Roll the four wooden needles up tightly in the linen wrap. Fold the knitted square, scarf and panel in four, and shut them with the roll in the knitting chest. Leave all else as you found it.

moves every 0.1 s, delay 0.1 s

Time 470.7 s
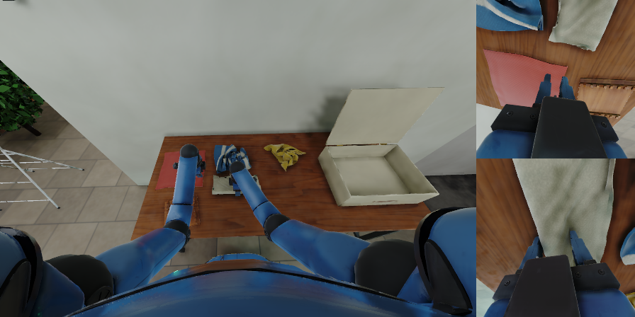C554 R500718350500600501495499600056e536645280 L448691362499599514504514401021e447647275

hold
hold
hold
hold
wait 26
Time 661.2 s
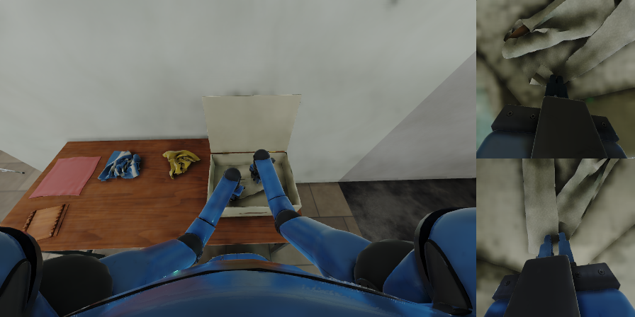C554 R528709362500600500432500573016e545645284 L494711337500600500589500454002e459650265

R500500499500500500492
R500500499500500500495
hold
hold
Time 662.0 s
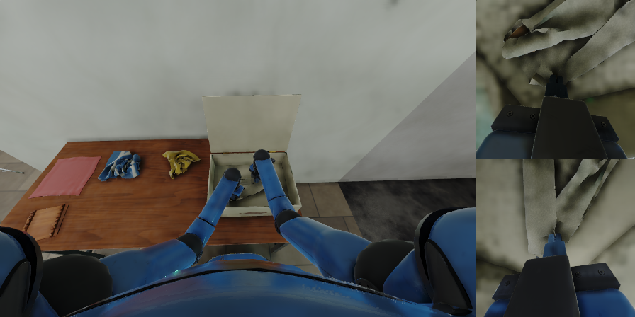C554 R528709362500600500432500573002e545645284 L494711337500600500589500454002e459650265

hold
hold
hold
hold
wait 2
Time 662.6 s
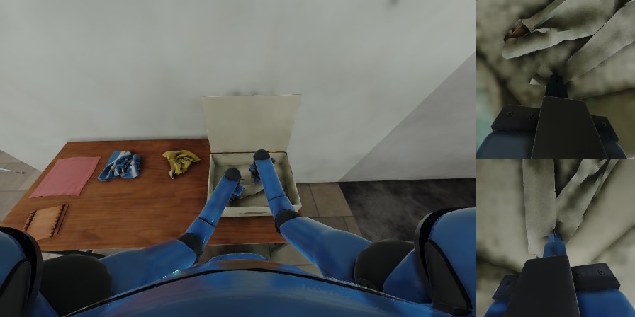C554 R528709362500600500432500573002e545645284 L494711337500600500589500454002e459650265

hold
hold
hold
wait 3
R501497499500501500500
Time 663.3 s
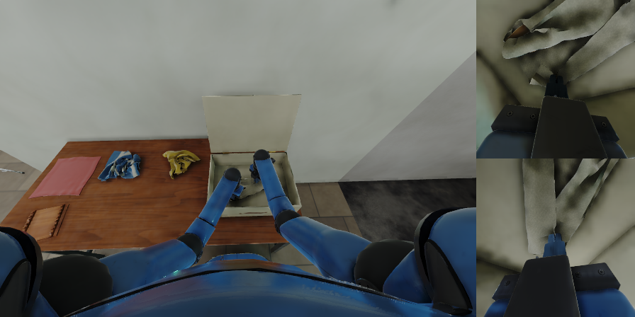C554 R528709362500600500432500573001e545645284 L494711337500600500589500454002e459650265

R503495498500503500500
R505492496500505500500
R505490495500506500500
R506488494500507500500
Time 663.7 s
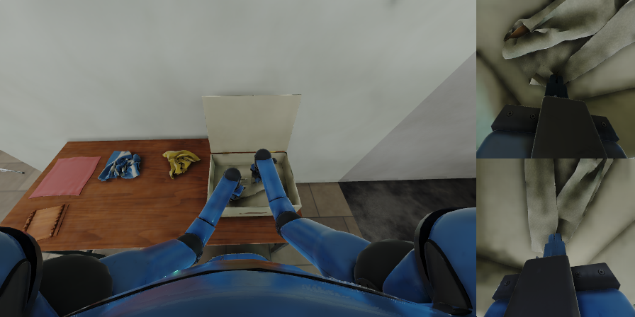C554 R530706360500600500437500577001e546646282 L494711337500600500589500454002e459650265

R507487493500509500500
R507488492500510500500
R508491490500510500500
R508496487500511500500
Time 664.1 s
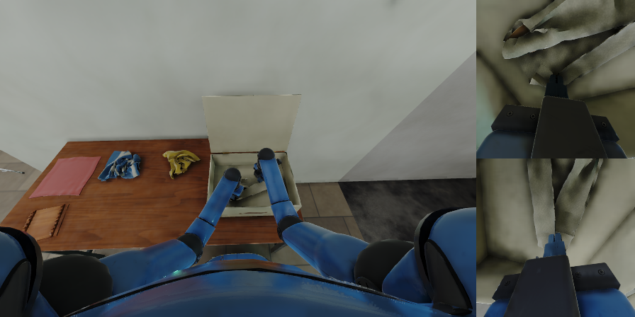C554 R533702357500600500447500585001e547647279 L494711337500600500589500454002e459650265

R507500486499512500500
R507502485499512500500
R507503485500512500500
R507504485500512500500
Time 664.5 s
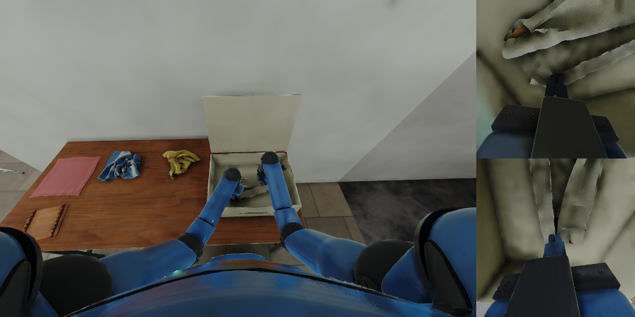C554 R536702350500600500465500594001e550650271 L494711337500600500589500454002e459650265

R507504486500512500500
R506505486500511500500
R505508487500510499500
R504510488500509499500
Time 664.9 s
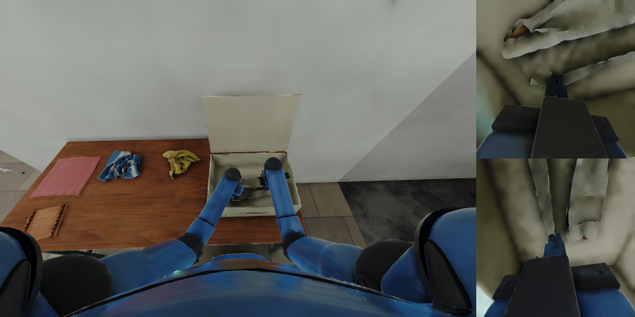C554 R539704344500600500482500598001e551652265 L494711337500600500589500454002e459650265

R504510489500508500500
R504510489500507500500
R503509491500507500500
R502507493500505500500
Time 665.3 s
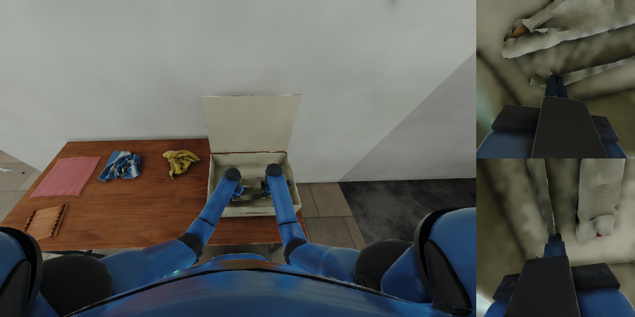C554 R541709340500600500493500600001e552653260 L494711337500600500589500454002e459650265

R501505495500503500500
R500503498500502500500
R500501499
hold
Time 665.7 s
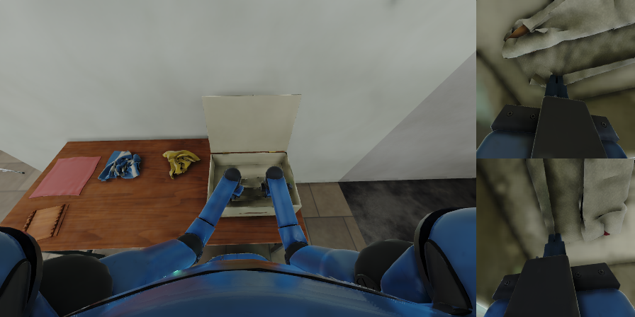C554 R541710338500600500496500600001e552653259 L494711337500600500589500454002e459650265

hold
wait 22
R500498498 L500498498501498500500
R500497496501500500500 L500497496502495500500
R500496493503500500500 L500496494502493499500
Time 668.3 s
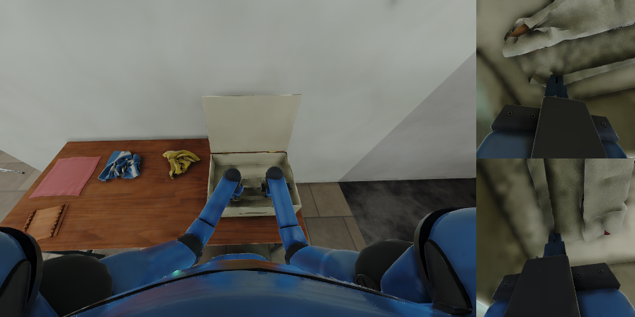C554 R541710337500600501496499600001e552653258 L494710336500600502590501457002e459650263

R500495491503500500500 L501494492503490499500
R501494490503500500500 L501493490503488500500
R501493489504500500500 L500492489504487500500
R500493489504500501500 L500493489504487499500
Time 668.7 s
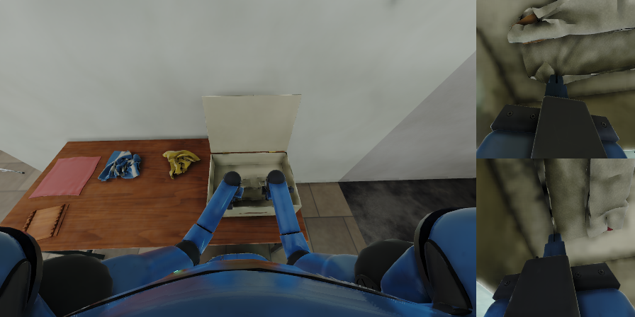C554 R541707333500600506496494600001e553654251 L495708332500600507596502473002e457652258

R500494489504500501500 L500493489503488499500
R501496488 L500495488502492500500
R501497487501500500500 L501497486501495500500
R500498487 L501498486
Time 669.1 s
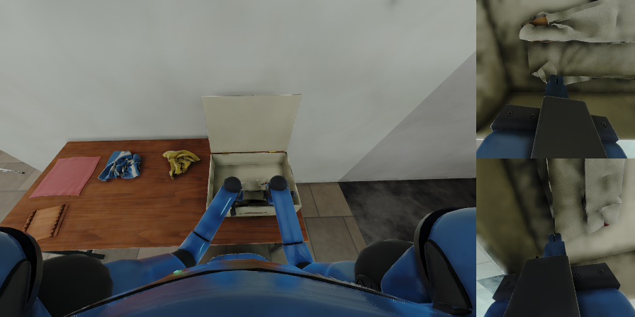C554 R542705329499599510496490599001e554654245 L495705327500599510599502485002e455653253

R500499486 L500499486
R500499487 L500500487500500500500
R500499489 L500500488
R500500491 L501499491
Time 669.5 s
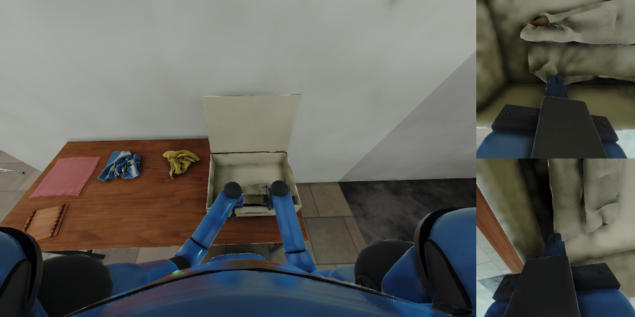C554 R542705323499599511496489599001e555654238 L495705321500599511599502487002e452654248

R501500494 L501499494
R501497499 L501497497
R500495501501500500500 L500494499502500500500
R500492503502500500500 L500491503
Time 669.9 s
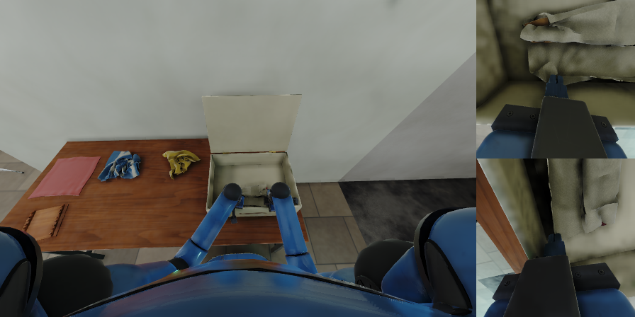C554 R542704321499599511496489599001e555654236 L495704320500599511599501487002e452654246

R500490506502500500500 L500491505502500500500
R499489509502500500500 L500489509
R499488511502500500500 L499488511502500500500
R500488511502500500500 L499488511502500500500
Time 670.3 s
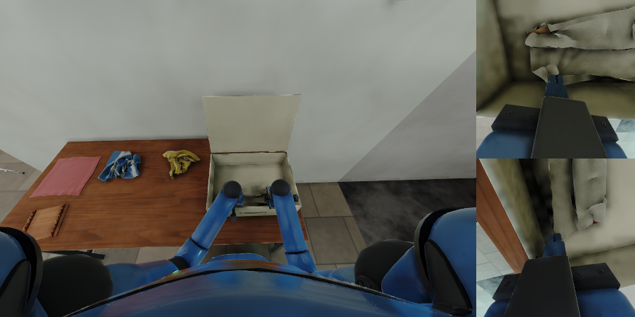C554 R541700325499599514496486599001e555654239 L495700323500599513599502487002e452654249

R500488510502500500500 L500488510502500501500
R500488510502500500500 L500487510502500501500
R500488510502500500500 L500488510502500500500
R500489511 L499489512502499500500
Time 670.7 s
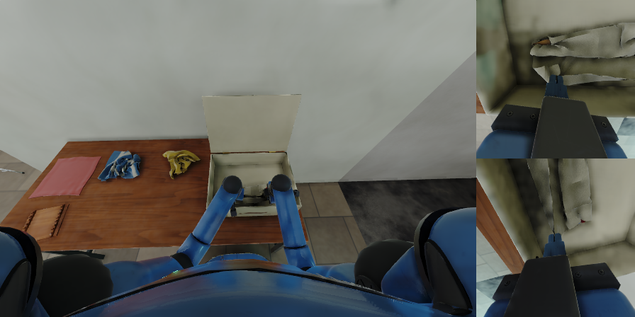C554 R541694330499599517496483598001e554654243 L495694328500599517599503487002e454653252

R499490513501500500500 L499490513502498500500
R499491513501500500500 L500491513501498499500
R500491513501500500500 L500491513501498499500
R500492513501501500500 L499491512501497500500
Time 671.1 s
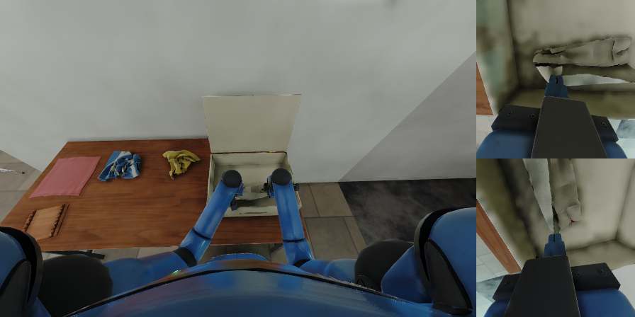C554 R541690335499598518496482598001e553654249 L495690334500598519599502490002e456652256

R500491513 L499491512501497500500
R499491513501500500500 L500491513501498500500
R499491513502500500500 L500492513501498500500
R500492513 L499492513501497499500
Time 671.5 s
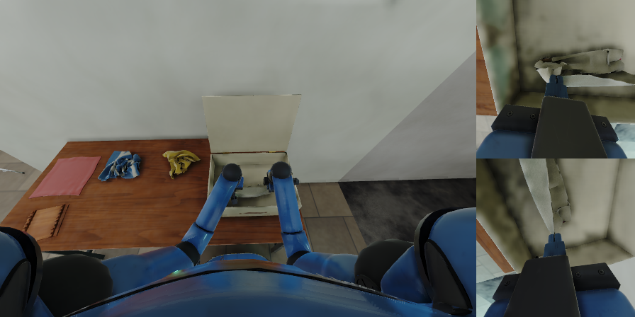C554 R541686341499598520497480598001e553654255 L494687340499598520600502493002e458651260

R500492513 L499492513501496499500
R499493513 L500492514501496499500
R499493514 L500493514501496499500
R500494513 L499493513500496499500
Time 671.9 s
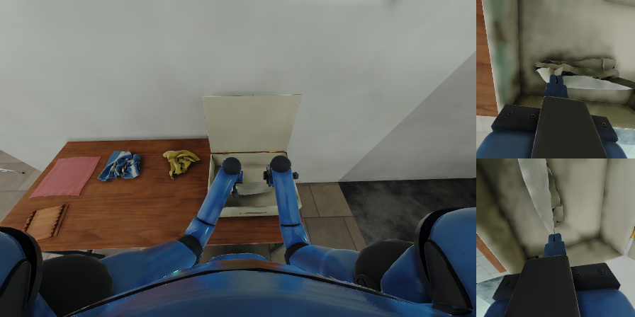C554 R541683347499598520497480598001e552653261 L494683346500598521600500499002e460650265

R500494511 L499494511500496500500
R499496508 L500496508500497500500
R499497506 L500497505500498499500
hold
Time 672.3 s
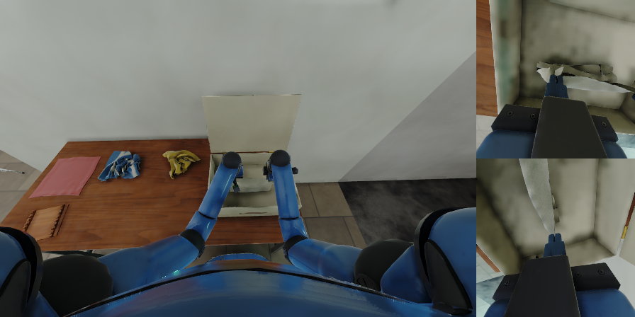C554 R540682351499598520497480598001e551652265 L494682349500598521600500504002e461648268

L500499501
L500499500
hold
hold
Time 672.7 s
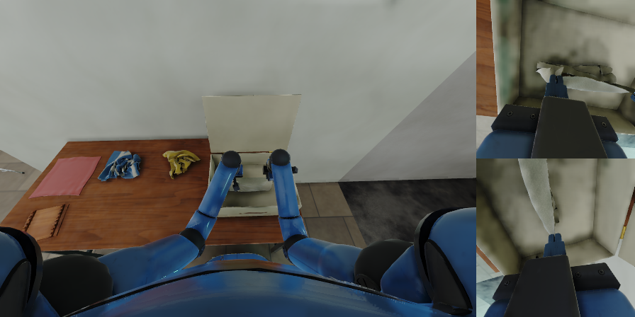C554 R540681352499598520497480598001e551652265 L494681350500598521600499504002e461648269

hold
R500499500
hold
hold
